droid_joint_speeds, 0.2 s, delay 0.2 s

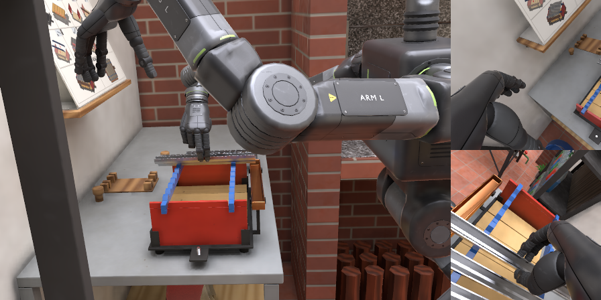R joints 57 38 -38 92 89 -95 -48, 466 -182 996, 0 -6 -100, 0 100 -6, 16, tips 15 30 124, 23 61 126, 7 61 126, -10 43 56, -22 41 51. L joints 94 25 -39 69 72 -103 16, 561 157 1268, -11 -16 -98, -90 43 3, 96, tips 15 12 123, 21 -106 124, 4 -106 125, -13 -107 122, -28 -104 102. Torso joints 324. Base. Camera 351 899 1364, 5 -95 -31, -100 -4 -5

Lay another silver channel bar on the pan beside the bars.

[-0.09, 0.03, 0.01, 0.04, -0.06, 0.10, -0.03, 0.99, 0.000, 0.000, 0.000, 0.000, 0.000, 0.000, 0.000, 0.000, 0.000, 0.000, 0.000, 0.000, 0.000, 0.000, 0.000, 0.00, 0.00, 0.00, 0.00, 0.00, 0.00, 0.00, 0.00, 0.000, 0.000, 0.000, 0.000, 0.000, 0.000, 0.000, 0.000, 0.000, 0.000, 0.000, 0.000, 0.000, 0.000, 0.000, 0.000, 0.000, 0.000, 0.00]
